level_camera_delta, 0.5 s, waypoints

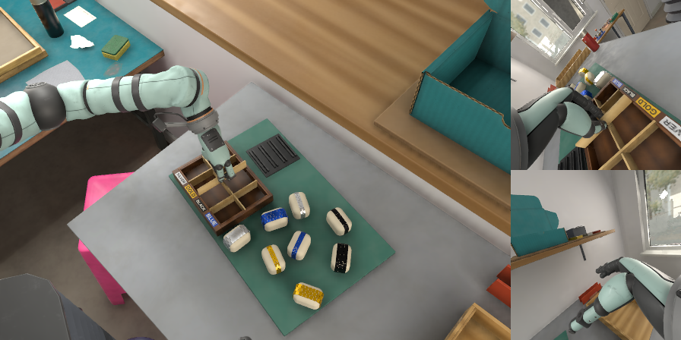R 8 464 90, 38 45 81, 92 -12 -37, 81, tips 13 -10 103, 18 89 104, 3 90 105. L -119 808 530, 5 100 -5, -57 7 82, 0, tips 13 -32 104, 18 -43 105, 3 -43 105. Base. Camera 863, -5 83 56, 100 6 0

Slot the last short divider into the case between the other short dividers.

R500500500500500500500 L499504499500501500500t501486495i498508497m501505498 B500500500
